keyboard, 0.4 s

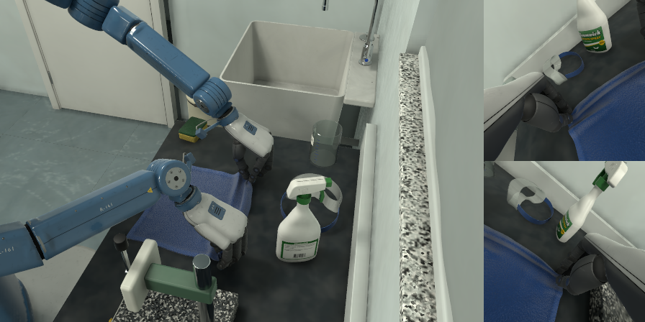R -42 924 684, -2 100 1, 96 2 -27, 1, tips 21 50 177, 30 73 179, 6 72 179, -18 70 173, -40 73 155. L 28 922 952, -2 100 1, -96 -2 28, 0, tips 22 -52 178, 30 -71 178, 5 -72 178, -18 -70 173, -39 -73 155. Camera 1775, 0 67 74, 100 0 0

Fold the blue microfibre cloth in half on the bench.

R> a21 r26 w6 x1 thumb 1 12 -4 index -1 -3 -2 middle 0 -2 -1 L> a22 r25 w7 thumb 1 -12 -3 index 0 7 -2 middle 0 4 -1
